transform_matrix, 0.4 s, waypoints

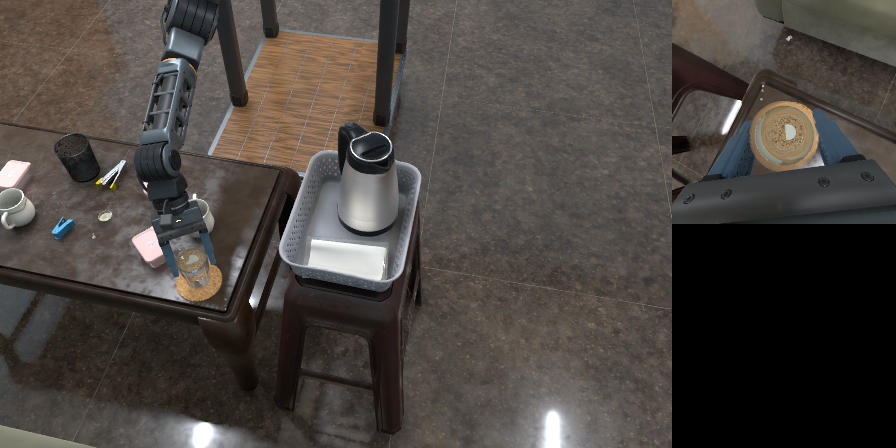R 975 -14 512, 42 29 -86, 56 -83 0, 66. Camera 1539 421 1501, -59 -13 -80, -21 98 -1
matrix: 0.708 0.564 0.425 0.975 0.483 -0.826 0.290 -0.014 0.514 0.000 -0.858 0.512; gripper: 0.066

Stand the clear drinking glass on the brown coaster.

matrix: 0.708 0.564 0.426 0.975 0.483 -0.826 0.290 -0.014 0.515 0.001 -0.857 0.513; gripper: 0.094
